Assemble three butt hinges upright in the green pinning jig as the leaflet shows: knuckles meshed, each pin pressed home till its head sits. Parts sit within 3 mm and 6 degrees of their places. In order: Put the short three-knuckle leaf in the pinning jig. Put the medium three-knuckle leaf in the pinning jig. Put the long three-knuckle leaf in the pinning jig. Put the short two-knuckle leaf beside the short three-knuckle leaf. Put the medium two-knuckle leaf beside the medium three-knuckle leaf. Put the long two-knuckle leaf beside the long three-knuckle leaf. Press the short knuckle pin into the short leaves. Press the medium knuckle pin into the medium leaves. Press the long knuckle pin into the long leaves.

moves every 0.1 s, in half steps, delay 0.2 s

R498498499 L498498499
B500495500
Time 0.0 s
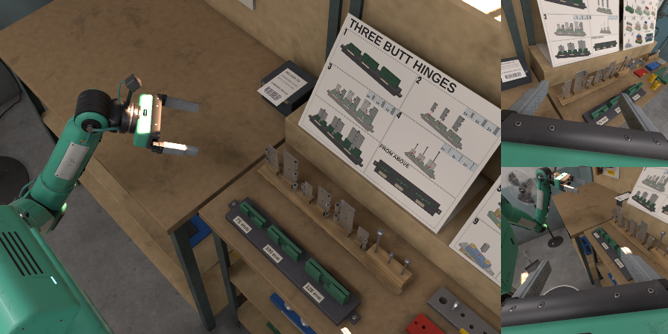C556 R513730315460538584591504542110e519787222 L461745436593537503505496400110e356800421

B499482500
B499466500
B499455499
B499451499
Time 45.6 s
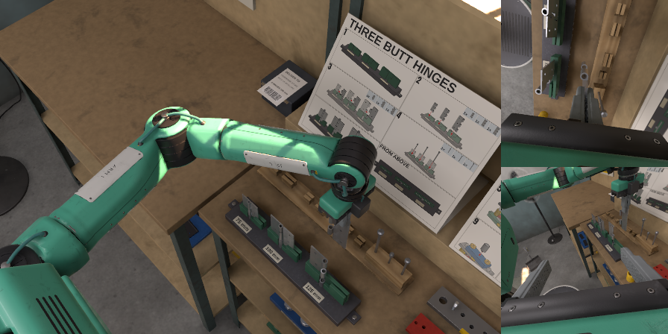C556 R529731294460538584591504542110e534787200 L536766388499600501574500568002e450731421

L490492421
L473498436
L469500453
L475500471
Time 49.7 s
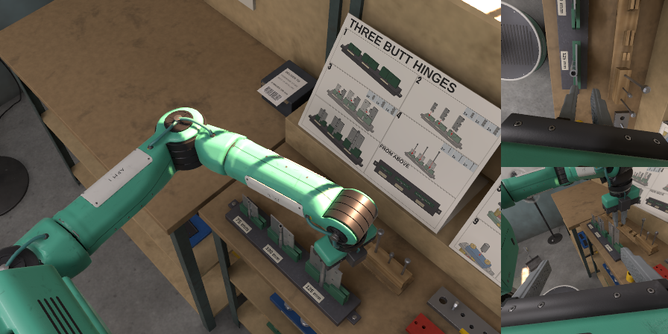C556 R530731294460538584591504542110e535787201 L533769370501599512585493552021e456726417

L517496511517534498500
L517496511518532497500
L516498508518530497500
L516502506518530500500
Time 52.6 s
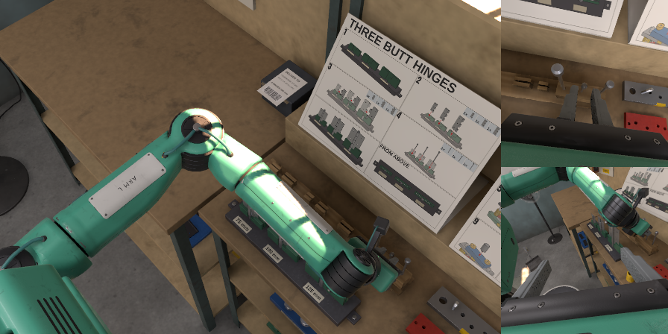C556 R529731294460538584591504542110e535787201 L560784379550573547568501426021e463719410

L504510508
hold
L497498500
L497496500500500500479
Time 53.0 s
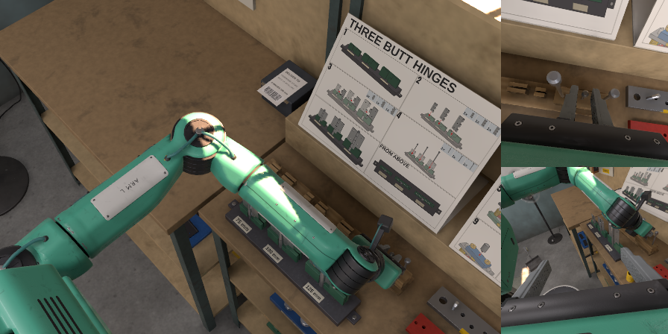C556 R530731294460538584591504542110e535787201 L562788382550572547568501426021e463721410

hold
L497498500
hold
L497496500
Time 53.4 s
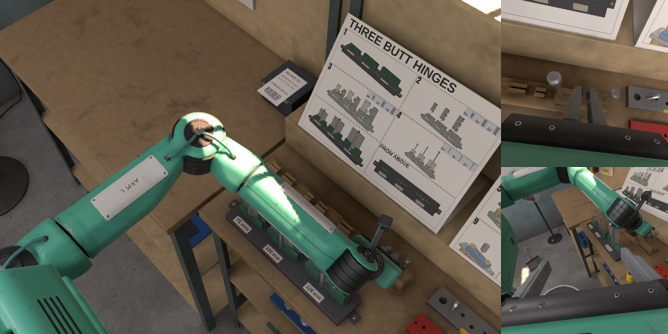C556 R529731294460538584591504542110e535787201 L562788382550572547568501426009e463721410

L497484500
L497468500
L497450500
L495438496
L482434485e492458504
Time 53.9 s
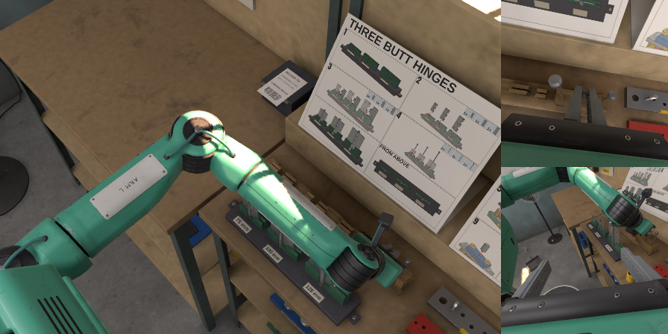C556 R530731294460538584591504542110e535787201 L562785382550572547568501426009e463720410

L464442475
L439452483
L421464502
L414478532500500500500
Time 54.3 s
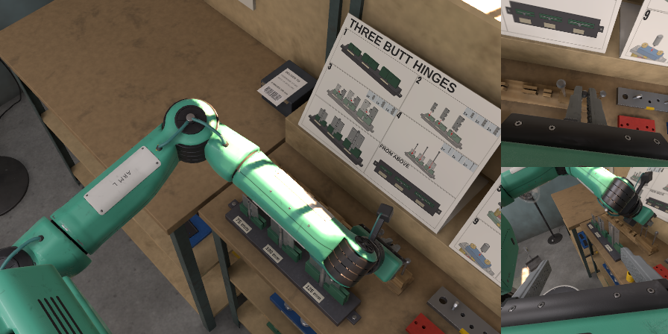C556 R530731294460538584591504542110e535787201 L559772379550572547568501426009e461712411

L414486556
L417490566e414488556
L417492566e410488552
L417492566e405492549
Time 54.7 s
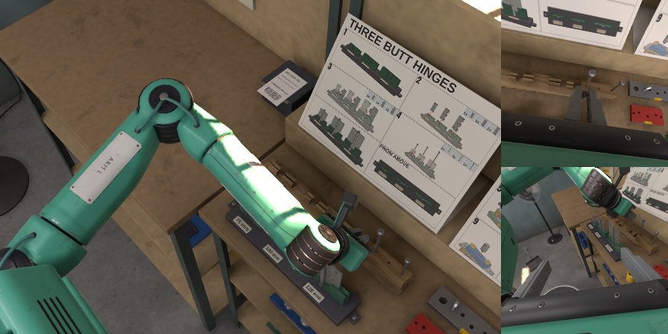C556 R529730294460538584591504542110e535787201 L542767384551572547568501426009e448708421

L418490567e400496545
L418490567e397500539
L417490566e391498534
L417490566e389502527
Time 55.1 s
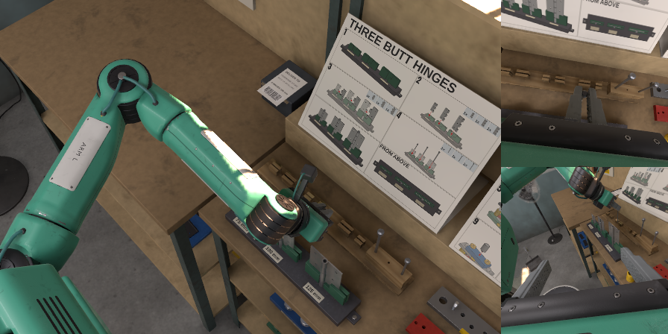C556 R529731294460537584591504542110e534788201 L525765398551572547567501426009e428706432

L418490564e386504522
L418492562e386508515
L418492552e390506507
L420498525
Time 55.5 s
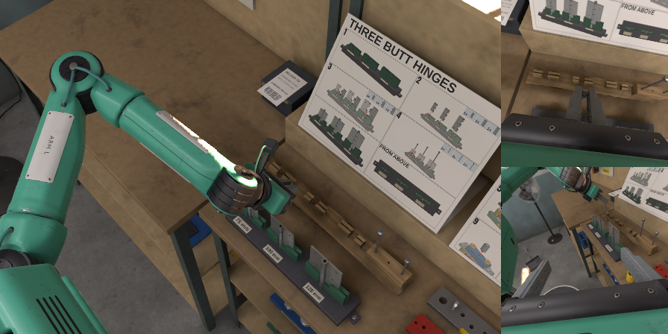C556 R529730294460538584591504542110e535788201 L507763412550573547568501426009e404706438

L424502497
L444502482
L465502479
L486502486
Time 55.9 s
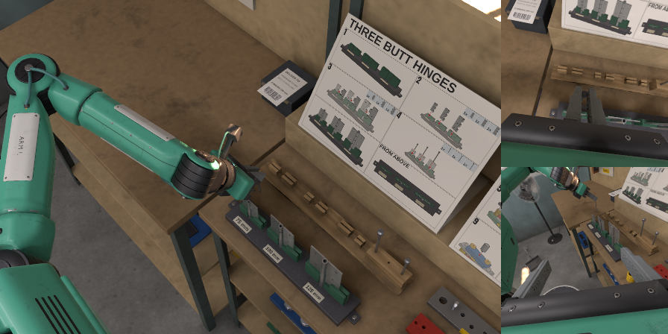C556 R529730294460538584591504542110e535788201 L490763418551573547567501426009e383708439

hold
hold
L497498497
L497500497
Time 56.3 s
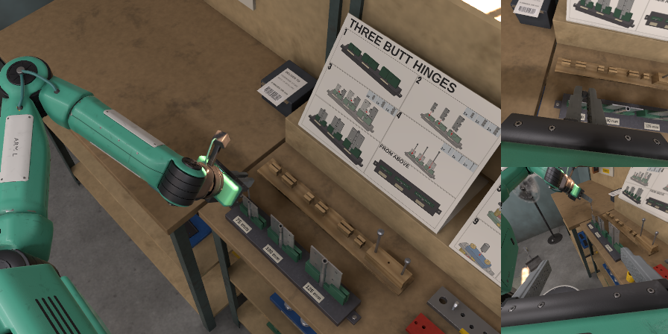C556 R529731294460538584591504542110e535787201 L486763416550573547568501426009e380709438

L496508499499500502500
L496518499
L497520500
L497518500
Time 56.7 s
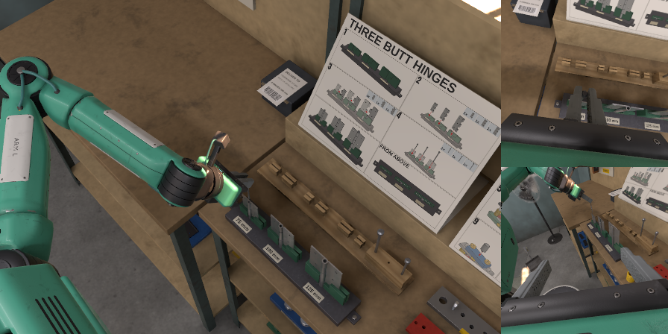C556 R529730294460538584591504542110e535787201 L486764415550573547568501426009e380710438

L498524499e510506500
L498536499e509510502
L498544499e507518504
L497546500e512520502
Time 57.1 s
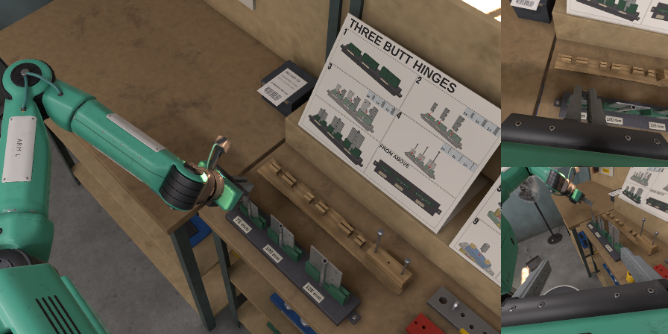C556 R529730294460538584591504542110e535787201 L486769416550573546568501426009e381712439

L497546500
L497550500
L497550500
L499540502
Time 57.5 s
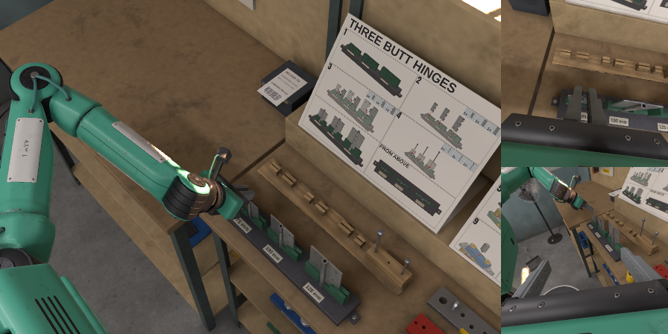C556 R529730294460538584591504542110e534787201 L486778415550572547568501426009e382715439

L499532502
L497528500
hold
hold
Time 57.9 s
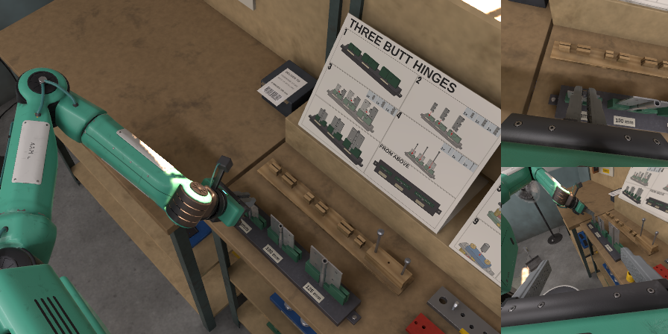C556 R529731294460538584591504542110e534787201 L486785415550573547567501426009e384719440

L497506500
L497498500
L497492500
L497488500
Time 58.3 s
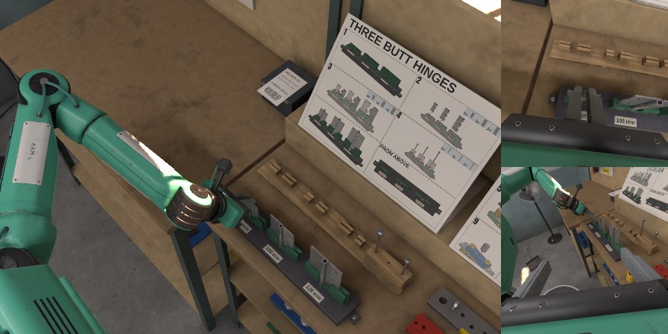C556 R529731294460538584591504542110e534787201 L486786415551572547567501426009e384720440

hold
hold
L497496500
hold
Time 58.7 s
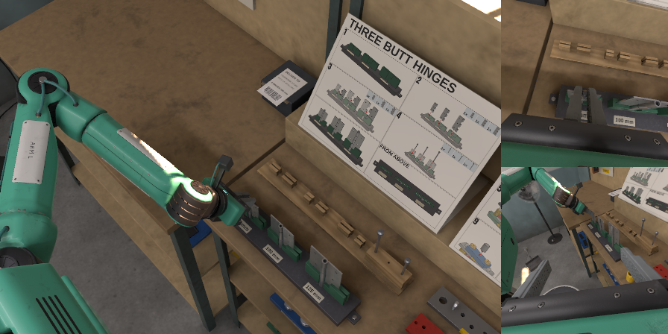C556 R529730294460538584591504542110e535787201 L486784416550573546567501426009e383719440

L497498500
L497504500
L497510500
hold
L497502500500500500512
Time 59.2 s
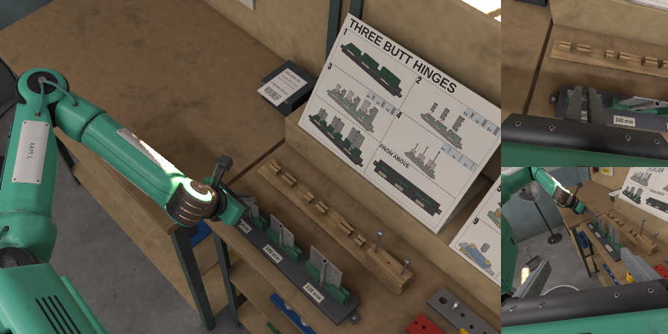C556 R529730294460538584591504542110e534787201 L486785416550573546567500426009e383719439

hold
hold
hold
L498496499
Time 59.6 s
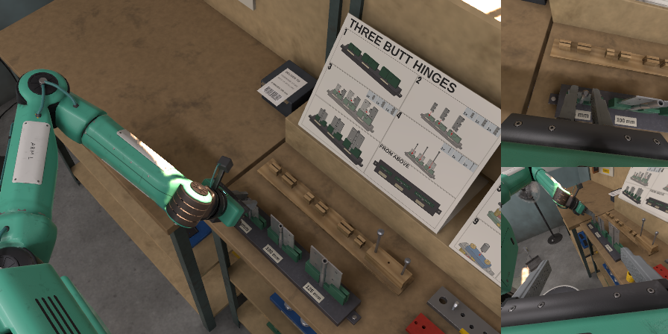C556 R529730294460538584591504542110e534787201 L486786416550573546567500426021e383720439

L500476497e507480498
L504456495e507474498
L534456487503500500500e543480502
L566468477504500498500e584484502
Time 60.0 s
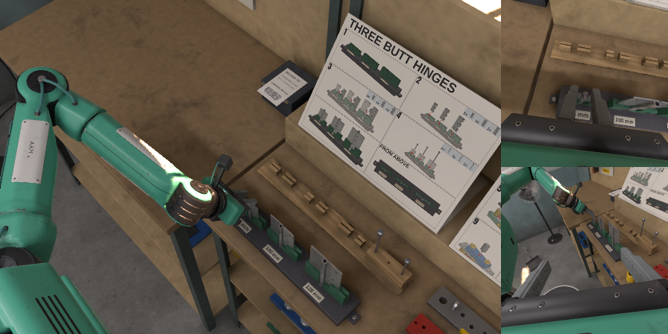C556 R529730294460538584591504542110e534787201 L486783416550573546567501426021e383718439

L591480466504500495500e611486498
L600486458505500494500e623494490
L596490447504500495500e623500483
L591490438504500495500e623502474
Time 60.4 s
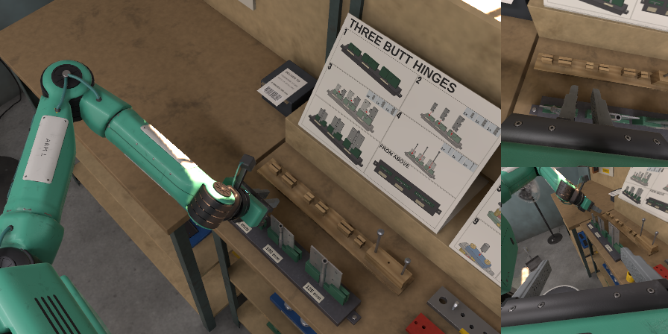C556 R529731294460538584591504542110e534787201 L501777410551571548567501426021e398714439

L587492432504500495500e618502468
L587492432e614504460
L587490432503500497500e609504453
L585490432504500495500e602504449
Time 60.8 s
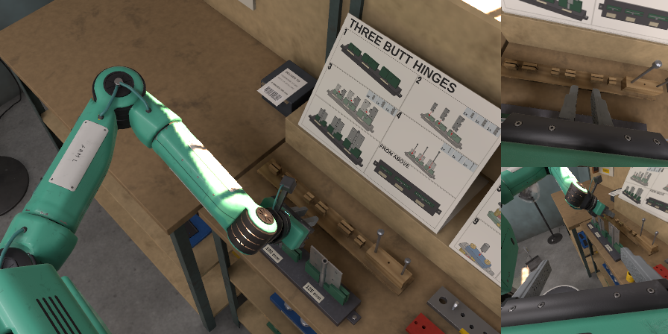C556 R529731294460538584591504542110e535787201 L521775397553568550568501426021e425714434

L583492431e594506446
L585492432501500496500e594508437
Re502500501 L585492432502500494500e586508434
L585494435e582510430
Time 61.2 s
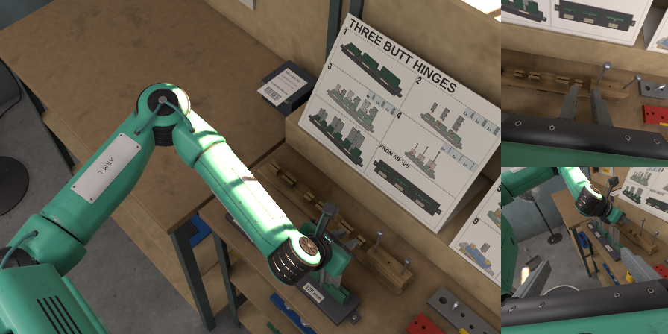C556 R529731294460538584591504542110e535787201 L541774383554566552568502427021e447715423

L581506453503502497500e564514439
Re503498500 L576512474
L554522498
L529518511
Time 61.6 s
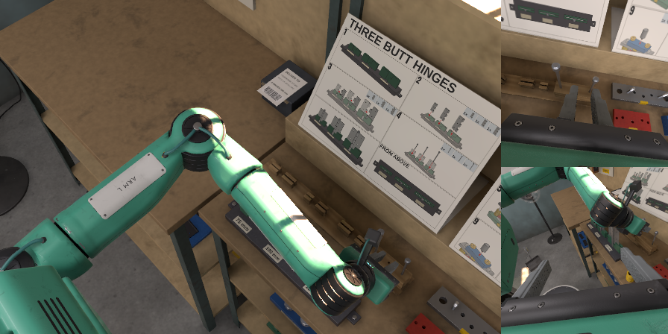C556 R530731294460538584591504542110e535787201 L559775371556564553568502427021e464716409

L508514512
L501500508501500498500
L497498503
hold
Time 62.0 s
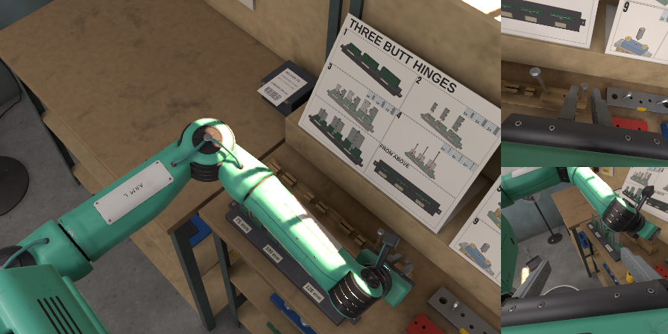C556 R529731294460538584591504542110e535787200 L566778372556563553568501426021e468719404

L497500500
L503506505
L510512513
L513516516
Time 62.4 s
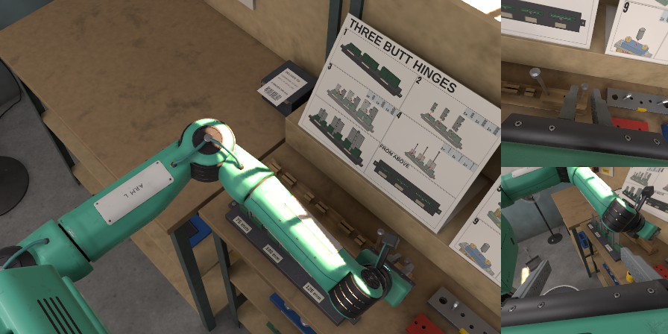C556 R529731294460538584591504542110e535787200 L566778372557563553568502426021e468719404

L513514513
L506508508
hold
hold
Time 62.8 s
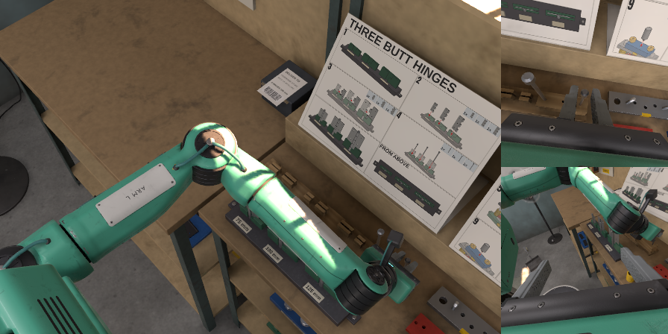C556 R530731294460538584591504542110e535787200 L569781375556563553568502426021e469721404

L497496500500500497479
hold
L497498500500500500500
hold
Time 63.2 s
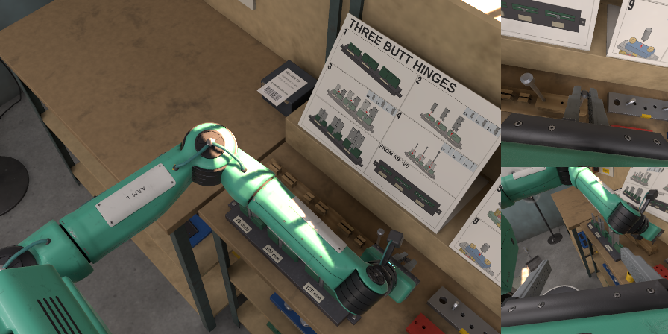C556 R529731294460538584591504542110e535787200 L569782375557563553568501426011e469722404

L497496500
L497484500
L497468500
L496450499
L494436498
